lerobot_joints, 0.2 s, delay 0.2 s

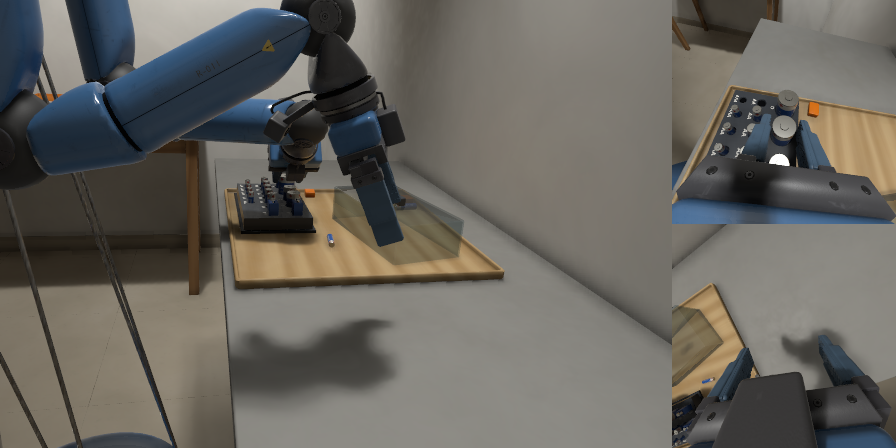R joints 1 -5 125 0 -96 18, 472 -221 938, 41 -1 -91, -29 -95 -12, 94. L joints -18 2 89 -53 -105 -81, 430 284 856, 0 81 -59, 100 0 0, 37. Torso joints 713. Base. Camera 272 -781 1121, 23 92 -32, 97 -22 7
{"right_j1.pos": 0.6, "right_j2.pos": -4.8, "right_j3.pos": 125.2, "right_j4.pos": -0.3, "right_j5.pos": -95.8, "right_j6.pos": 17.5, "right_grip.pos": 100, "left_j1.pos": -17.8, "left_j2.pos": 2.0, "left_j3.pos": 89.5, "left_j4.pos": -53.0, "left_j5.pos": -105.4, "left_j6.pos": -80.6, "left_grip.pos": 39, "t1.pos": 713.2, "forward.pos": 0.0, "left.pos": 0.0, "turn_left.pos": 0.0}

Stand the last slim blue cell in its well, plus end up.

{"right_j1.pos": 0.6, "right_j2.pos": -4.8, "right_j3.pos": 125.2, "right_j4.pos": -0.3, "right_j5.pos": -95.8, "right_j6.pos": 17.5, "right_grip.pos": 100, "left_j1.pos": -17.5, "left_j2.pos": 2.1, "left_j3.pos": 92.7, "left_j4.pos": -53.5, "left_j5.pos": -107.4, "left_j6.pos": -82.9, "left_grip.pos": 39, "t1.pos": 713.2, "forward.pos": 0.0, "left.pos": -0.1, "turn_left.pos": 0.0}
